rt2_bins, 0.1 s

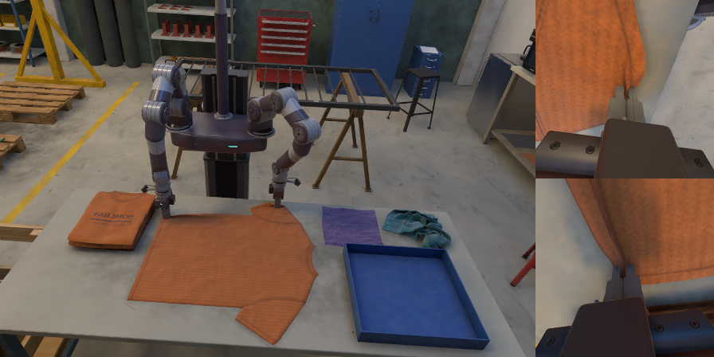R 292 -220 835, 0 -1 -100, 100 0 0, 5. L 168 287 834, 0 0 -100, -100 1 0, 4. Base. Camera 1508 241 1952, -81 -1 -58, -4 100 5

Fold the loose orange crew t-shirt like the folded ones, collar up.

0 129 128 128 128 128 128 247 129 128 128 128 128 128 250 128 128 128
